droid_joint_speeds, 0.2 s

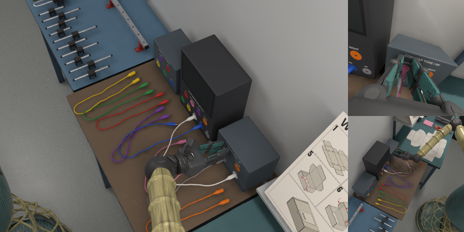R joints 104 52 54 121 2 63 111, 826 -228 119, 95 -1 -31, -1 -100 0, 22. Torso joints 615. Camera 367 -743 1333, 27 48 -83, 87 -49 0

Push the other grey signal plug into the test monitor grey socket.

[0.13, 0.04, 0.02, 0.15, 0.16, 0.12, -0.08, 0.80, 0.000]
